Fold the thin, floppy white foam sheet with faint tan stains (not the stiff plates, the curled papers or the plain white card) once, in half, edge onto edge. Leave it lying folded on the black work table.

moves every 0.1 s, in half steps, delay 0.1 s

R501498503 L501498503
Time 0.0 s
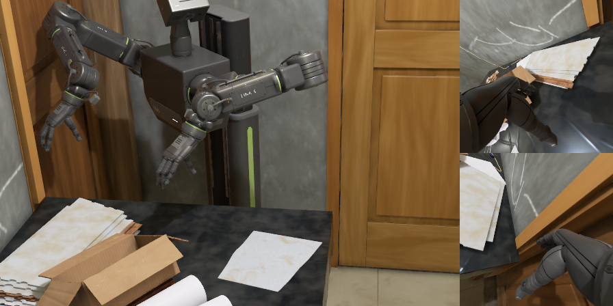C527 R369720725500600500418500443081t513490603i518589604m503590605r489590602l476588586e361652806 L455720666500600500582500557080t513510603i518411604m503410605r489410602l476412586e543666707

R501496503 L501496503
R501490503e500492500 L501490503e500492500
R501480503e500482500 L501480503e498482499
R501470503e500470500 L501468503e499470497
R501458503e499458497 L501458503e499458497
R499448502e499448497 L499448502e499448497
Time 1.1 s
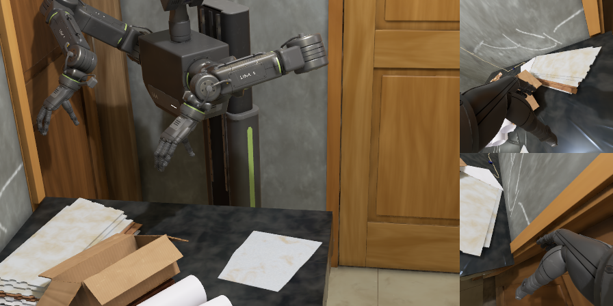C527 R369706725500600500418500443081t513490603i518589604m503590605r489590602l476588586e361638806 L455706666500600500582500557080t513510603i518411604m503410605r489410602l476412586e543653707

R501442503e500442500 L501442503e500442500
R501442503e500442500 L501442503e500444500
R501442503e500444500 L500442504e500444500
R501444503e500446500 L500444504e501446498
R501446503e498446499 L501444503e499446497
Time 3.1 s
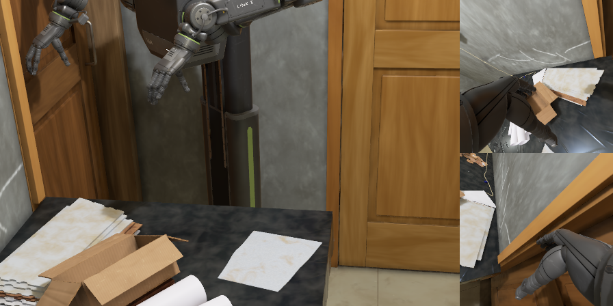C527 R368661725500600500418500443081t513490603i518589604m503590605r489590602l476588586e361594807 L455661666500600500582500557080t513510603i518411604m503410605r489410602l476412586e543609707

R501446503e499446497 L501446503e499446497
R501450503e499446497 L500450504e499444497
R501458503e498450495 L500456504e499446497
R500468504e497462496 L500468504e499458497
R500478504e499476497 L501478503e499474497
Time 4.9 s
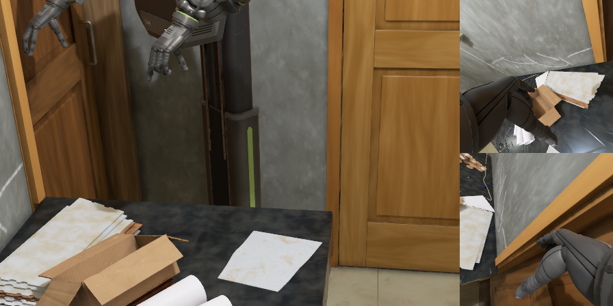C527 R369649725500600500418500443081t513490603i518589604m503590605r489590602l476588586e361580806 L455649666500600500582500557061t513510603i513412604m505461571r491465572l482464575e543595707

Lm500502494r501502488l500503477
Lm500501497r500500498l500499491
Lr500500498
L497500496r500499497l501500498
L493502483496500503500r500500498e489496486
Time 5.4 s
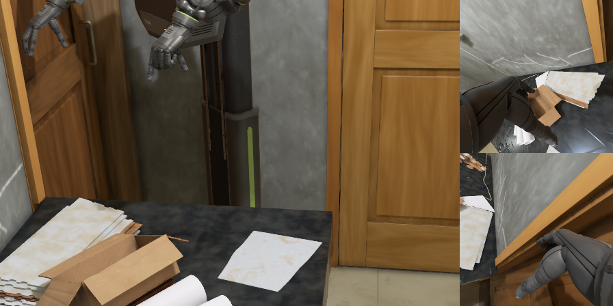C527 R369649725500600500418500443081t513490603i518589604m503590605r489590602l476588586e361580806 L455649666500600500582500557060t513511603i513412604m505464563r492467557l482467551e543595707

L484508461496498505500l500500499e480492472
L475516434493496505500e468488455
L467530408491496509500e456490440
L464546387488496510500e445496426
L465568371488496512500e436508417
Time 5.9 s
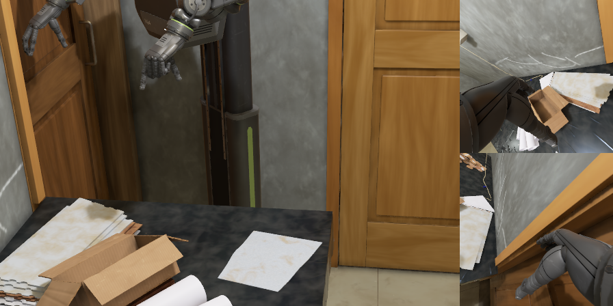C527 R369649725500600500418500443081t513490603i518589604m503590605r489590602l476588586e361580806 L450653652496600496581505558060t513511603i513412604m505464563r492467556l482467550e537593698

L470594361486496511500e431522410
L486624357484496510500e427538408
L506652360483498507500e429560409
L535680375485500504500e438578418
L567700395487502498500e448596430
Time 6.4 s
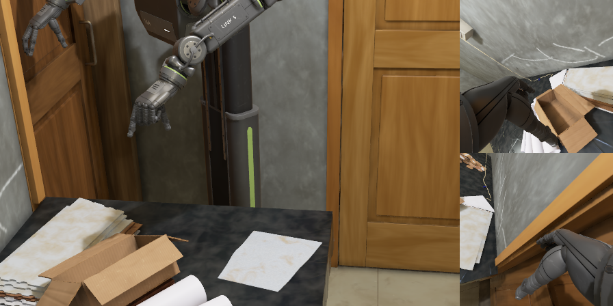C527 R368649725500600500418500443081t513490603i518589604m503590605r489590602l476588586e361580806 L446673627491599488579514559060t513511603i513412604m505464563r492467556l482467550e526598684

L602714419487504494500
L636716446489506490500
L664706476494508486500
L685690504497510483500
L693666530501510480500
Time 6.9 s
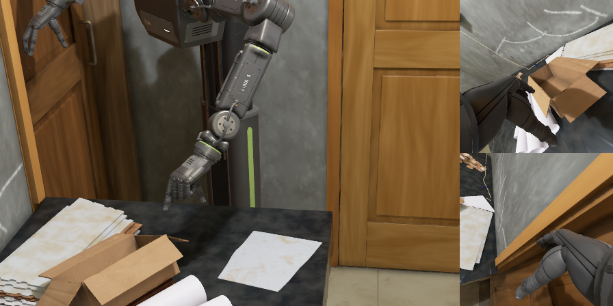C527 R369649725500600500418500443081t513490603i518589604m503590605r489590602l476588586e361580806 L471717613495598483583513554060t513511603i513412604m505464563r492467556l482467550e518620673

L689638546503510479500
L672608553505510480500
L645578554506508483500
L609552545504506487500
L570530530503504490500
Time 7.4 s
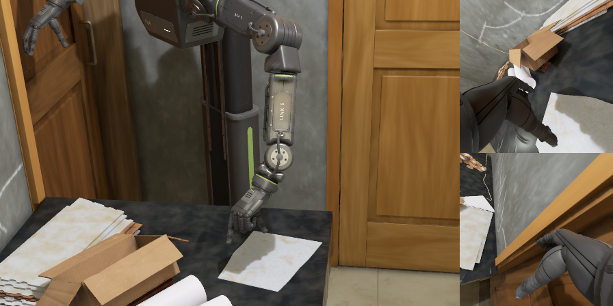C527 R369648725500600500418500443081t513490603i518589604m503590605r489590602l476588586e361580806 L501738621505599486587503550060t513511603i513412604m505464563r492467556l482467550e522632676

L536512518
L515504510
hold
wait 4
L500494504
L499494506
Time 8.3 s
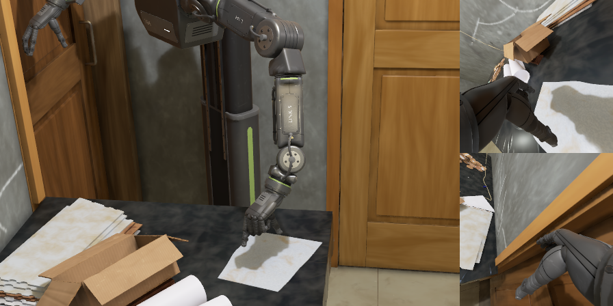C527 R369649725500600500418500443081t513490603i518589604m503590605r489590602l476588586e361580806 L507741623508599487587500549060t513511603i513412604m505464563r492467556l482467550e523634677

hold
hold
hold
hold
L501504503t500497501i500503501
L501510503t500491501i500509501
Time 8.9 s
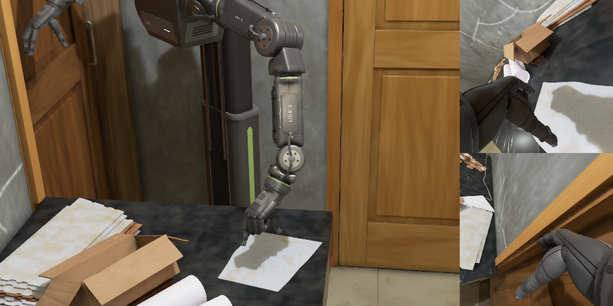C527 R369649725500600500418500443081t513490603i518589604m503590605r489590602l476588586e361580806 L507740624508599487587500549060t513511603i513412604m505464563r492467556l482467550e523633677

L501514503t500489501i500512501
L499516502t500488500i500510500
L499518502t500489500
L499518502t500488500i500506499
L499518502t500486500i500510500
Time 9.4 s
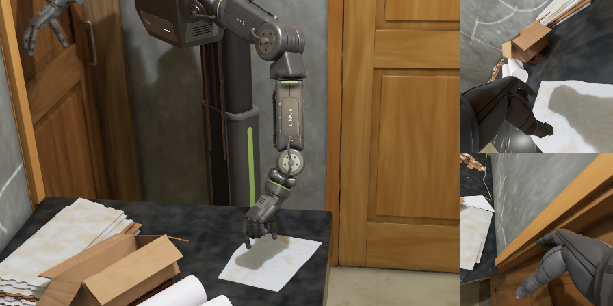C527 R369649725500600500418500443081t513490603i518589604m503590605r489590602l476588586e361580806 L507743624508599487587500549039t513496604i513426606m505464563r492467556l482467550e524637678

L501518503t500488500i500511500
L501518503t500499500i500505500
L501518503t500492498i500510498m500500499r500499499l500500499
L499518502t500501500i500503500m501500500l501500500
L499518502t500497500i500503500
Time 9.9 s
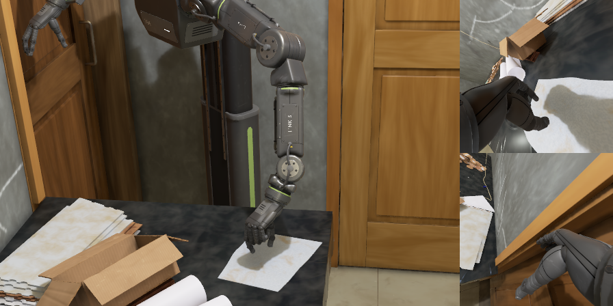C527 R369649725500600500418500443081t513490603i518589604m503590605r489590602l476588586e361580806 L507747623508599487587500549021t513484604i513437605m505464562r492467556l482467550e524642679

L499518502t500490498i501511498m500500499l500500499
L499518502t500499500i500501500m500499500l499500500
L499518502t501492498i501509498l500500499
L500518500t500505501i499494501m500500501r500500501l500500501
L499518502
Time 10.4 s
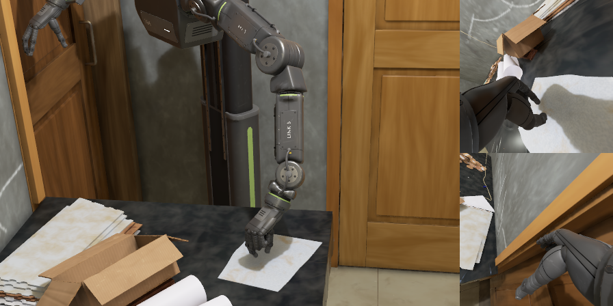C527 R369649725500600500418500443081t513490603i518589604m503590605r489590602l476588586e361580806 L507751623508599487587500549011t513477603i513445605m506463562r492466555l482467549e524647681

L500516500
L499512502
hold
hold
hold
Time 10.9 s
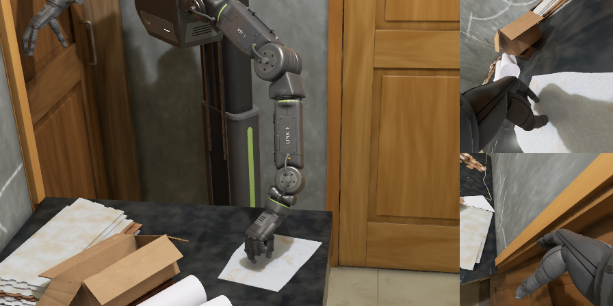C527 R369649725500600500418500443081t513490603i518589604m503590605r489590602l476588586e361580806 L507755623508599487587500549016t513481604i513441605m505464563r492466556l482467550e522652681

hold
hold
hold
L503498504
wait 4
L501500503
L499504502
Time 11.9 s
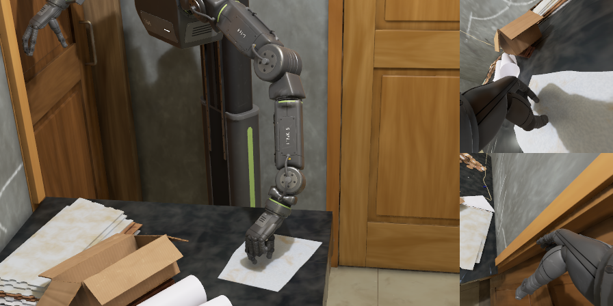C527 R369649725500600500418500443081t513490603i518589604m503590605r489590602l476588586e361580806 L507755623508599486587500549016t513481604i513440605m505464563r492466556l482467550e522652682

L498508504
L498510504
L499512502
L499512502499500502500
L498514504
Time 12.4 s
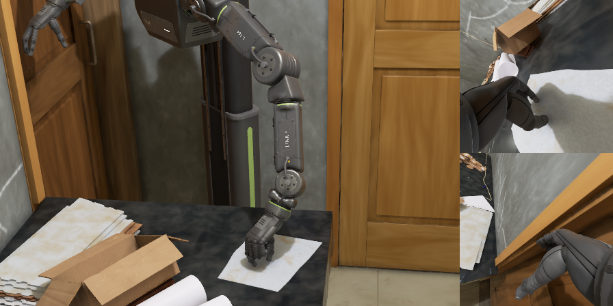C527 R369649725500600500418500443081t513490603i518589604m503590605r489590602l476588586e361580806 L507757622507599487587500549016t513481604i513441605m505464563r492466556l482467550e521655682

L501498503500500500500
Lt500499500
hold
hold
hold
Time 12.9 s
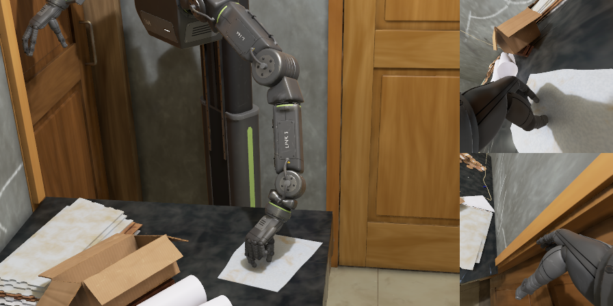C527 R369649725500600500418500443081t513490603i518589604m503590605r489590602l476588586e361580806 L507757622507599487587500549016t512481604i513441605m505464562r492466556l482467550e521655682

Lt500499501
hold
hold
L500500504
L492502521499502502500
L482500547
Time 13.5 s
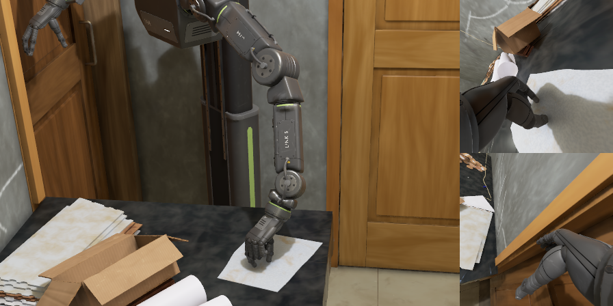C527 R369649725500600500418500443081t513490603i518589604m503590605r489590602l476588586e361580806 L507757623507599487587500549016t511480605i513440605m505464562r492466556l482467550e521655682

L469500572500504500500
L461500588500504500500t503501499
L456500594500504500500
L451500594500504500500t504501499
L449500595502504501500
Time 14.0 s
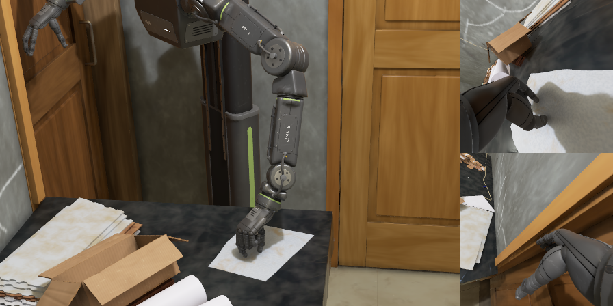C527 R369649725500600500418500443081t513490603i518589604m503590605r489590602l476588586e361580806 L501757636507599486588500547016t512481604i512440605m505464562r492466556l482467550e527649684

L447500594502504501500
L448500592502506501500t501496500i501505499r500500499
L449500591t501490499i502511498m500500498r500500497l501500498
L446500587t502484497i503516496m500500497
L443498584t502484496i502515496
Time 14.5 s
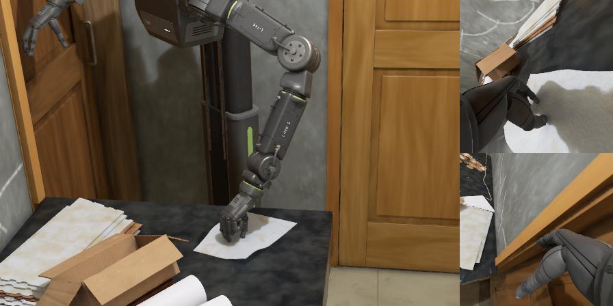C527 R369649725500600500418500443081t513490603i518589604m503590605r489590602l476588586e361580806 L490758653507599486590500544012t511479604i513444604m505464561r492466554l482467549e537652695

L441498580t502490498i501509498m500500497r500500498l501500498
L437498578t501497500i500502500m500500497r500500498
L434496575t501500501i500500501r500500498l500500498
L430496575i500500501m500500497r500500498l500500498
L428498574t501499500i499500500m500499498
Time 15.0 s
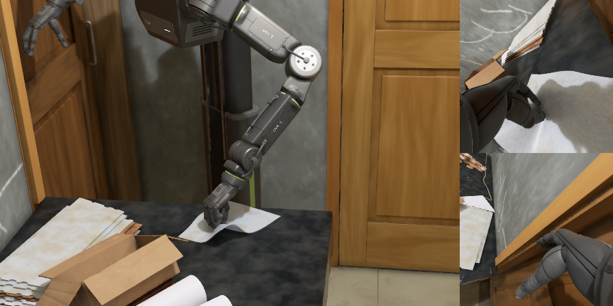C527 R369648725500600500418500443081t513490603i518589604m503590605r489590602l476588586e361580806 L478758668507599486590500544004t512474604i514450604m506464557r492466551l483467547e541666718

L427498571t501499500m500499500r500499499l500499499
L425500570i499500500m500500502r500499501l500499501
L424498568t501500500m500501503r500500502l500500502
L424498565i500499501
L421498561m500500502r500500502l500501502
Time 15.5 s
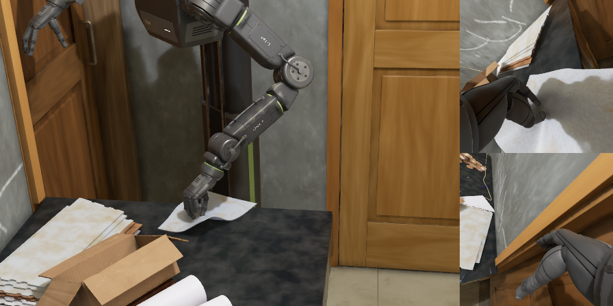C527 R369649725500600500418500443081t513490603i518589604m503590605r489590602l476588586e361580806 L464758681507599486590500544005t512474604i513449605m506464558r492466552l482466547e536678734

L418498558t500501500m500500502
L415500556
L414500553r500500501
L412498552m500500501l500500501e444536528
L411498550e450532507
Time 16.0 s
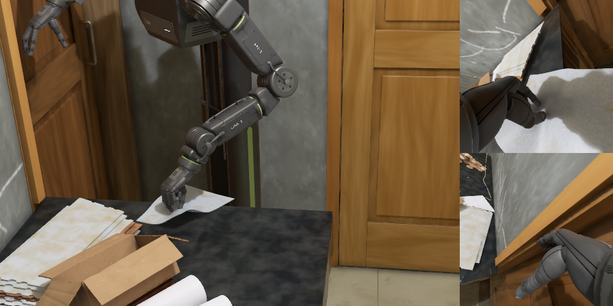C527 R368649725500600500418500443081t513490603i518589604m503590605r489590602l476588586e361580806 L448757692507599486590500544005t512474604i513449605m506464560r492466553l482467548e525687746

L411498545e456528490
L412500544e454528480
L410498543e453526473
L427498535r500500501e460522473
L454498522
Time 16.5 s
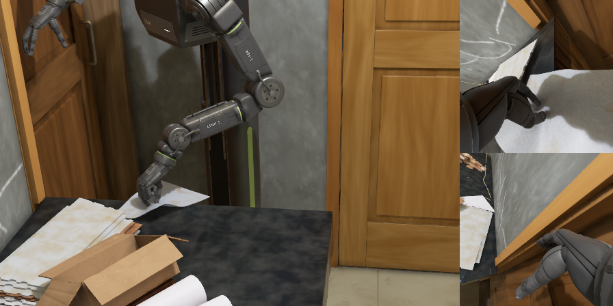C527 R368648725500600500418500443081t513490603i518589604m503590605r489590602l476588586e361580806 L430757701507599486590500544005t512474604i513449605m506464561r492466554l482467549e515693745

Lt500504501i499494500m499500502l500500501
Lt500507501i499490500r500501501
Li499489500
Lt500504500i499491500
Li500494500
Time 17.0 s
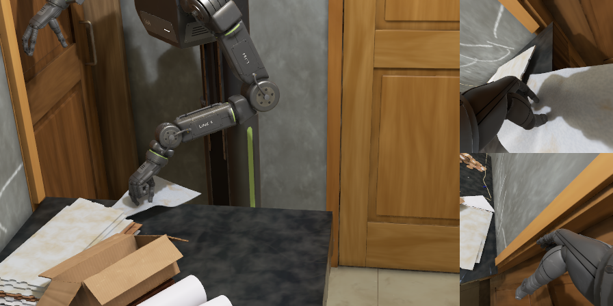C527 R369648725500600500418500443081t513490603i518589604m503590605r489590602l476588586e361580806 L426757703507599486590500544015t512480605i512440605m505464563r492467555l482467550e512695743

Li500498500
L500500500i500503500
L501502498i500504500
hold
Li500503500
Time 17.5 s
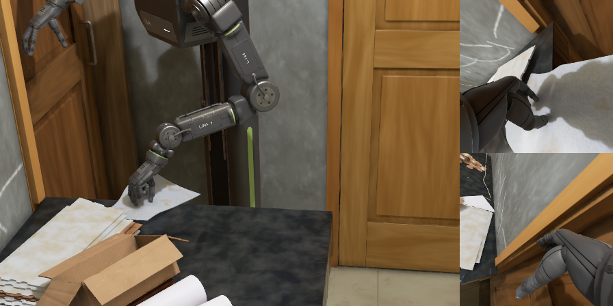C527 R368649725500600500418500443081t513490603i518589604m503590605r489590602l476588586e361580806 L426757702506599486590500544017t512481604i512438605m505464562r492467555l482467550e512695743

Li500503500
hold
Li500503500
Li500503500
L499502502500498500500t501499500
L488502501500490500500i500503500e482506505
L475502501500482500500i500503500e468512506
L466502501498474499500i500503500e459516507
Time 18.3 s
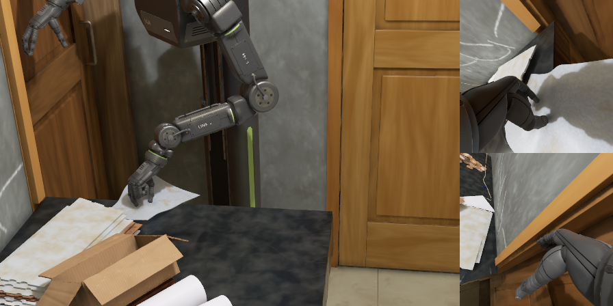C527 R369648725500600500418500443081t513490603i518589604m503590605r489590602l476588586e361580806 L425757702507599486589500546017t512482604i512441606m505464562r492467555l482467550e511695743

L461502503498472499500t501498500e454518504
L458502504500474500500e454516498
L458502504500478500500t501497500i500501499e456514490
L460502505500482500500t501496500i500500499e461512481
L460504505500486500500i501500500e461512474
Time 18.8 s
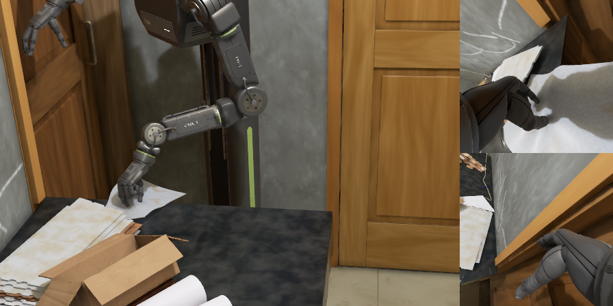C527 R368648725500600500418500443081t513490603i518589604m503590605r489590602l476588586e361580806 L417757703509599487580500560017t512483605i512442605m505464562r492467555l482467550e503698743

L461502503500490500500i501500500e466510465
L463502502t503496500e470508461
L475502501i500499500e479504470
L486502502e487502480
hold
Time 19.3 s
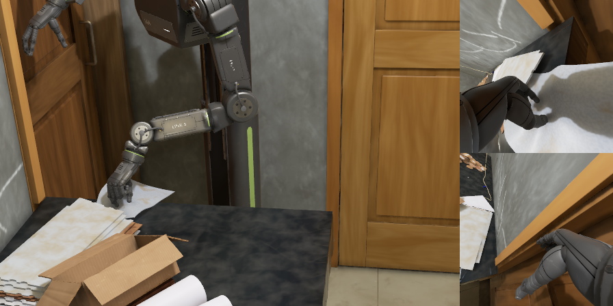C527 R368649725500600500418500443081t513490603i518589604m503590605r489590602l476588586e361580806 L411757703510599488576500565015t512480605i513441605m505464563r492467555l482467550e497700737

hold
Lt502499499
Li499500500
L500504500500502500500
L498504495500506500500
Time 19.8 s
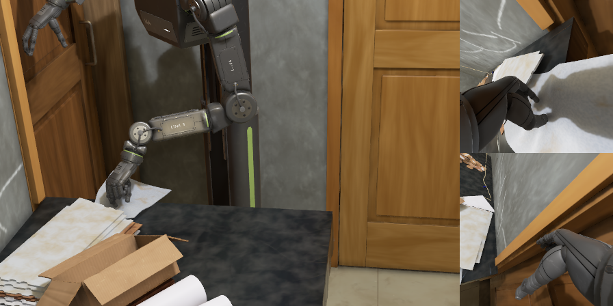C527 R368648725500600500418500443081t513490603i518589604m503590605r489590602l476588586e361580806 L410758703510599488576500564015t513480604i513440605m505464563r492467555l482467550e497700736

L495504491500510500500t502500500
L495504487500514500500
L496504485500516500500t501499500
L498504486500518500500
L500504487500518500500t499498501
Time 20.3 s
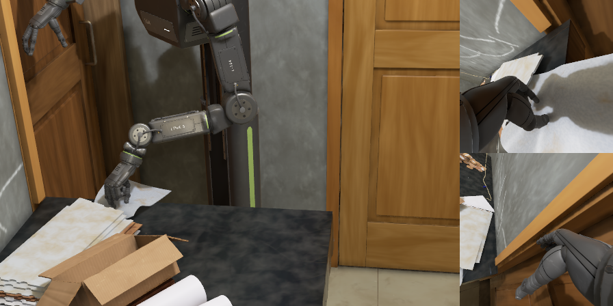C527 R368648725500600500418500443081t513490603i518589604m503590605r489590602l476588586e361580806 L409758701509599487582500557016t515481604i513442605m505464562r492467555l482467550e497699731

L503504486499518502500
L503504484499516502500t498498500i500498501
L502506487500512500500
hold
L502506496500504500500t498498500
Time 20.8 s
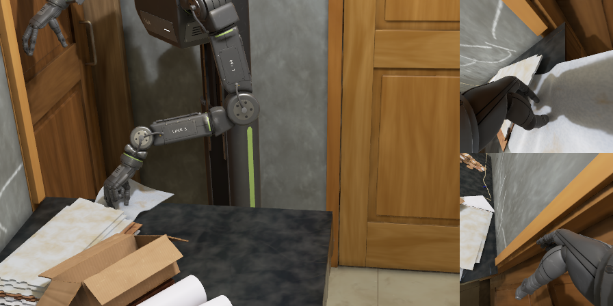C527 R368648725500600500418500443081t513490603i518589604m503590605r489590602l476588586e361580806 L409757699508599486587500550016t514481605i513441606m505464562r492467555l482467550e499698727

hold
hold
Lt498497500
hold
L505494503498504499500t497501499i499493499
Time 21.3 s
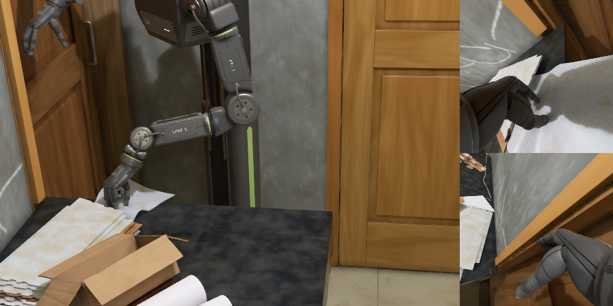C527 R368648725500600500418500443081t513490603i518589604m503590605r489590602l476588586e361580806 L409757699508599487587500549016t513481605i513441606m505464562r492467555l482467550e499698726

L512472508494514499500t497508499i499486499
L516456517490524497500t498517499i500479499
L520450523484532497500t500520500i500482500
L520458528478536494500t502520500i501488501
L519468529474540494500t502516499i500489499
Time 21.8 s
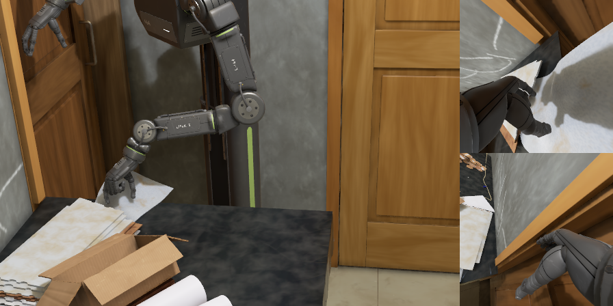C527 R368648725500600500418500443081t513490603i518589604m503590605r489590602l476588586e361580806 L411751701507597478594501535048t511501605i512418605m505464563r492467555l482467550e504696723

L517478529472540493500
L518484531472540493500
L519490534474540494500
L522494537473540496500
L526498542471540499500
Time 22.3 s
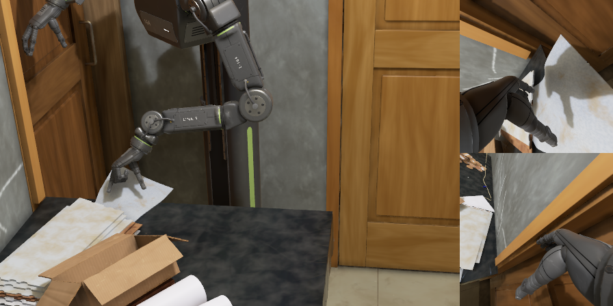C527 R368649725500600500418500443081t513490603i518589604m503590605r489590602l476588586e361580806 L415747706502591459600501509060t513511603i512412604m505464563r492467555l482467550e510693720

L527502549470538501500
L529502554470538503500
L530504562469538505500
L532504567471538506500
L533504570471538506500
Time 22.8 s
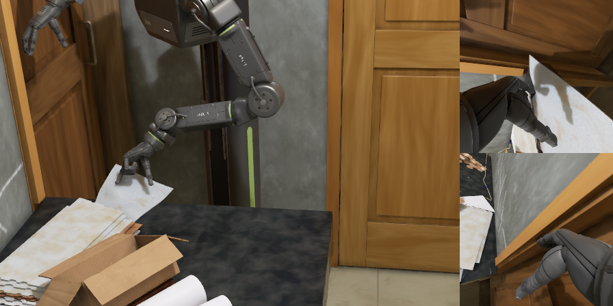C527 R368648725500600500418500443081t513490603i518589604m503590605r489590602l476588586e361580806 L420748716488581442598502482060t513511603i512412604m505464563r492467555l482467550e518690722

L535504573470536507500e536484527
L536508576468534506500
L539522579467526508500
L542546587466518510500
L540570582467510513500e495512578
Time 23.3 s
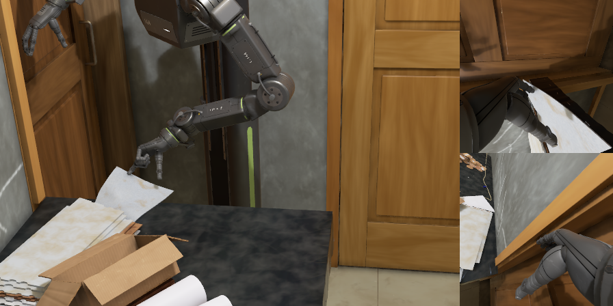C527 R369649725500600500418500443081t513490603i518589604m503590605r489590602l476588586e361580806 L426750730472566430593500463060t513511603i512412604m505464563r492467555l482467550e524688732

L529592563467506513500
L514600536470506512500
L499596506471504513500
L486580478474504512500
L471554441477502511500
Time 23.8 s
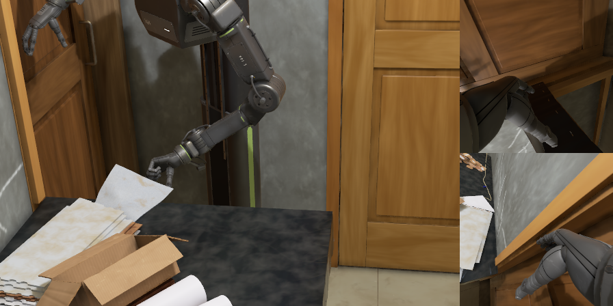C527 R368648725500600500418500443081t513490603i518589604m503590605r489590602l476588586e361580806 L429767736465549420592500460060t513511603i512412604m505464563r492467555l482467550e517692738

L460530414482500509500
L454508399486500506500
L458498408489500504500
L472494439
L486496469
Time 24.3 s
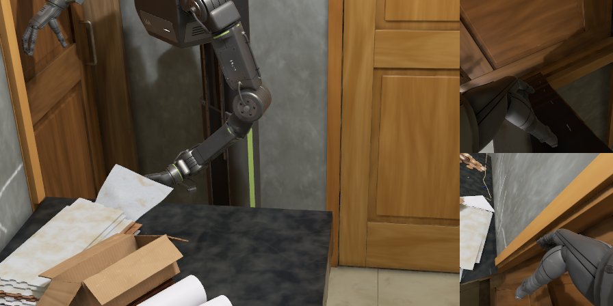C527 R368649725500600500418500443081t513490603i518589604m503590605r489590602l476588586e361580806 L421771720462538415591500460060t513511603i512412604m505464563r492467555l482467550e506697732

hold
hold
hold
hold
L500472500
L499446502
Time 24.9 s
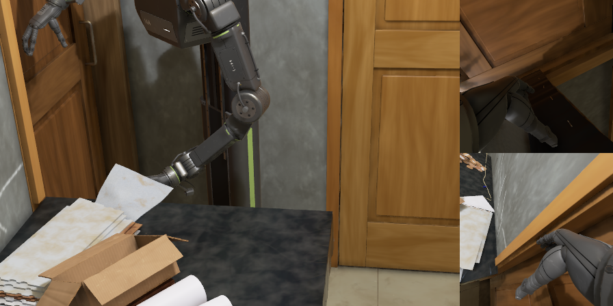C527 R368648725500600500418500443081t513490603i518589604m503590605r489590602l476588586e361580806 L420771718463537415591500460060t513511603i512412604m505464563r492467555l482467550e505697730

L499424502
L500416500
L497414496
L495414493
L492416485499500502500
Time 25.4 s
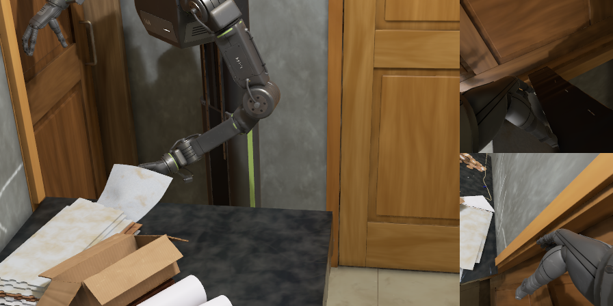C527 R369648725500600500418500443081t513490603i518589604m503590605r489590602l476588586e361580806 L420756717463538415591500460060t513511603i512412604m505464563r492467555l482467550e515692729

L491418478
L488420470504500500500
L485422463508500497500
L481424457511500496500
L477430451513502495500
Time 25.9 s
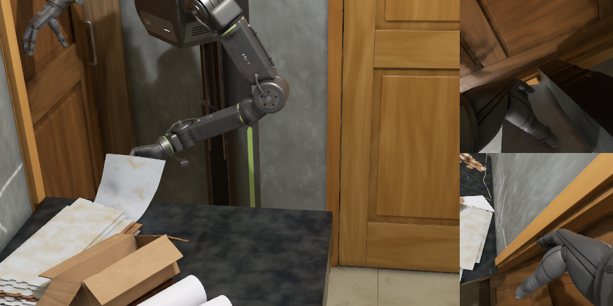C527 R368649725500600500418500443081t513490603i518589604m503590605r489590602l476588586e361580806 L418743713463540416592500460060t513511603i512412604m505464563r492467555l482467550e520689728

L474436445517502493500
L470444438522502491500
L468456433528502489500
L466470430531502486500
L465482427534502485500
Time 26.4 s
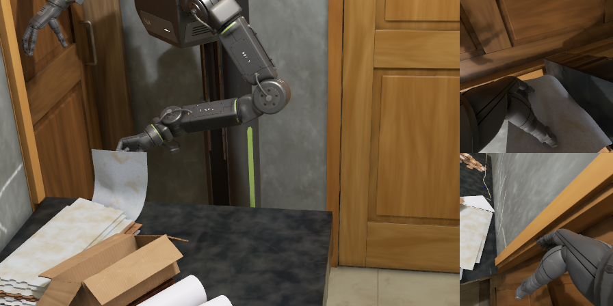C527 R368649725500600500418500443081t513490603i518589604m503590605r489590602l476588586e361580806 L413731702465552422591500459060t513511603i512412604m505464563r492467555l482467550e519686714

L466490428535502484500
L475494446526500488500
hold
L496496489508500497500
hold
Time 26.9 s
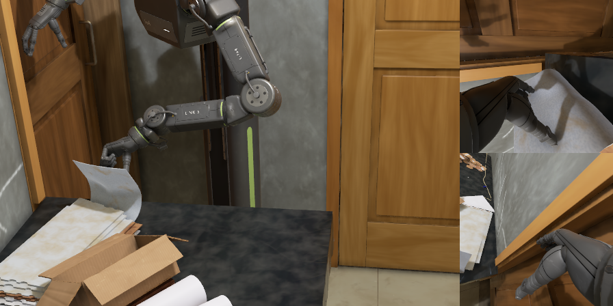C527 R368649725500600500418500443081t513490603i518589604m503590605r489590602l476588586e361580806 L407730689470568434591500458060t513511603i512412604m505464563r492467555l482467550e512679696

hold
hold
hold
L501494503497500496500
L500488504495500493500
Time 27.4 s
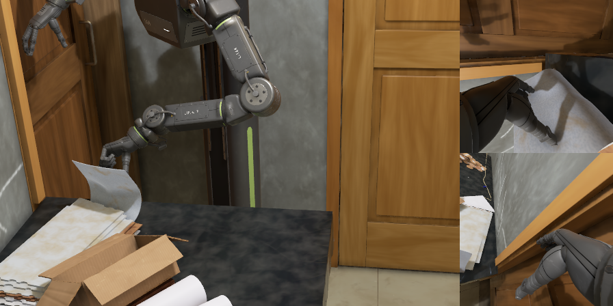C527 R368649725500600500418500443081t513490603i518589604m503590605r489590602l476588586e361580806 L407729689470570435591500458060t513511603i512412604m505464563r492467555l482467550e512679695

L501482507494500490500
L501482507495500488500
L503482508495500487500
L503482508495500488500
L502486505495500491500
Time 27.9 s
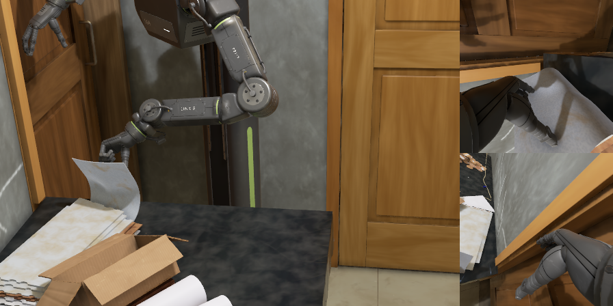C527 R368649725500600500418500443081t513490603i518589604m503590605r489590602l476588586e361580806 L407726690475569432591492458060t513511603i512412604m505464563r492467555l482467550e509678693

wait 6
L501498503
hold
hold
L503512504504500502500
L506526505505500503500
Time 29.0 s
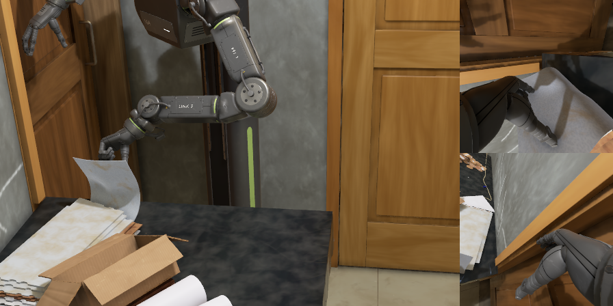C527 R369649725500600500418500443081t513490603i518589604m503590605r489590602l476588586e361580806 L407725690477569431590489458060t513511603i512412604m505464563r492467555l482467550e509678692

L510536507510498503500
L511540510510498503500
L513540511512500503500
L515540514512500503500
L514538516512500503500
